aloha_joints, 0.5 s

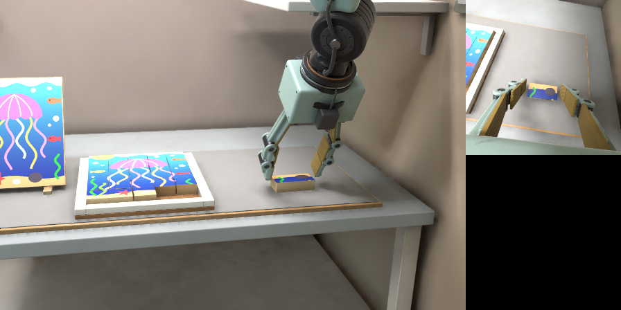R joints 50 50 102 77 26 57, 715 -591 798, 53 2 -85, 4 -100 0, 91. Torso joints 76. Base. Camera -298 -250 1164, 93 -20 -31, -20 -98 2
[0.869, 0.880, 1.787, 1.339, 0.445, 1.001, 0.52, 0.076, 0.000, 0.000, 0.000]

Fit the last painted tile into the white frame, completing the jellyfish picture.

[0.869, 0.885, 1.788, 1.350, 0.443, 0.988, 0.42, 0.076, 0.000, 0.000, 0.000]
